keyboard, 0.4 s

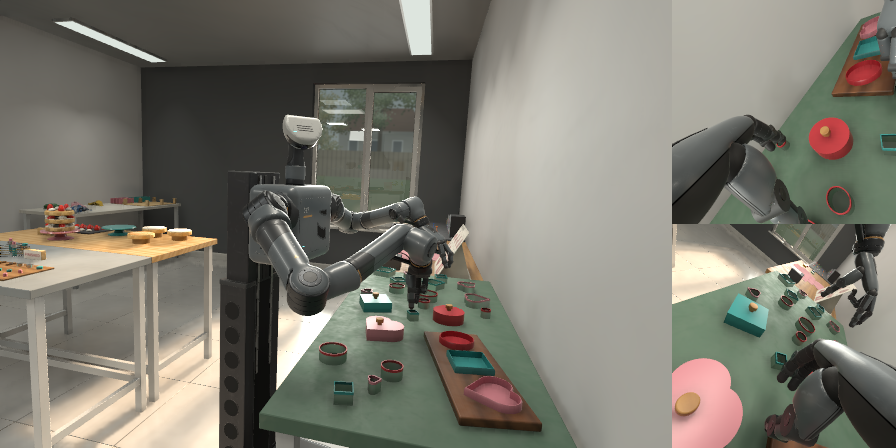R 249 373 1155, -1 100 0, 27 0 96, 43, tips 17 17 123, 26 76 125, 6 77 124, -13 40 67. L 370 306 1423, 1 100 0, -79 1 62, 96, tips 17 13 122, 29 -106 123, 6 -107 125, -13 -40 67. Base. Camera 481, 1 13 99, 100 -5 0

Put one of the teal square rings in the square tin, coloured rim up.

R> d20 f36 w100 q21
